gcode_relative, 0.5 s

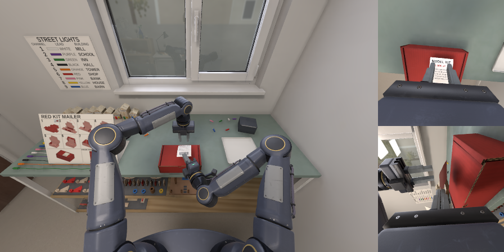R 457 21 866, 90 41 -11, -10 -4 -99, 0. L 557 27 891, 4 0 -100, 1 -100 0, 30. Base. Head 0 40. Camera 58 0 1411, 76 0 -65, 0 -100 0

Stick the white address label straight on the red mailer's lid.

T1 G91 G1 X-1.2 Y4.3 Z-29.3 A0.0 B0.0 C0.0 S0.0
T2 G91 G1 X-8.6 Y0.3 Z-33.9
